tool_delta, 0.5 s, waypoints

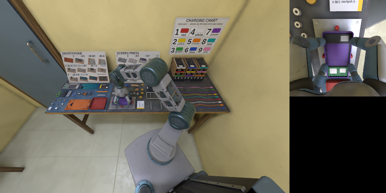R -173 655 479, 1 100 -1, -71 0 -71, 92, tips 0 -55 157, 56 0 158, 0 56 157, -55 0 158. Base. Head -27 52. Camera 715, 0 79 62, 100 0 0

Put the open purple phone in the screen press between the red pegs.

R499500503500499500485t500512498i482500497m500482497r518500497 B500500500
